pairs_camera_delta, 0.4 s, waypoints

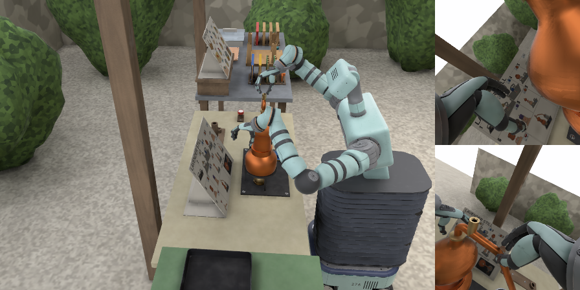R 206 -237 1710, -14 96 24, -99 -15 2, 18, tips 14 23 104, 18 54 105, 4 54 104. L 108 -19 1634, -14 77 63, 85 41 -32, 61, tips 12 -3 104, 18 -76 105, 3 -76 105. Base. Camera 1922, -2 -82 -57

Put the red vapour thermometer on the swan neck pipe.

R: position x=-4 y=-22 z=+22 rotation rx=+0.5 ry=+0.6 rz=-0.1 grip=+40 thumb thumb_x=-1 thumb_y=-19 thumb_z=+0 index index_x=+0 index_y=+21 index_z=+0 middle middle_x=+0 middle_y=+22 middle_z=+0 | L: position x=+0 y=+0 z=+0 grip=+1 thumb thumb_x=+0 thumb_y=+1 thumb_z=+0 index index_x=+0 index_y=-1 index_z=+0 middle middle_x=+0 middle_y=+0 middle_z=-1 | base forward=+0 left=+0 turn_left=+0.0
